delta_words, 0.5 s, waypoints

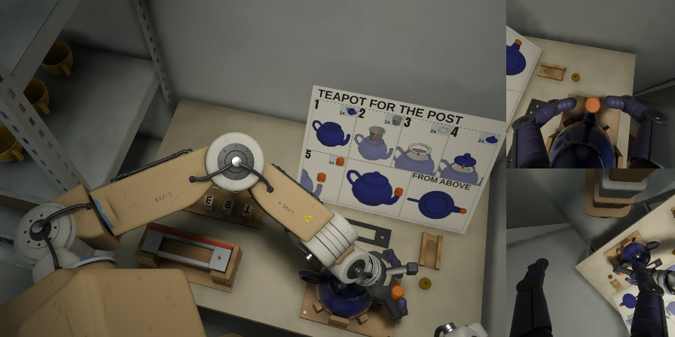R 214 829 81, 0 100 0, -56 0 83, 126, tips 0 -74 146, 0 74 147. L 264 1025 282, 60 80 -1, -3 0 -100, 38, tips 0 28 130, 0 -27 130. Base. Camera 1954, -4 87 49, 100 4 0

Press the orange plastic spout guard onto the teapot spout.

R right 0 tipaway 0 L up 74 near 1 tipaway 0 open 1t500500500i500499500 B500500500
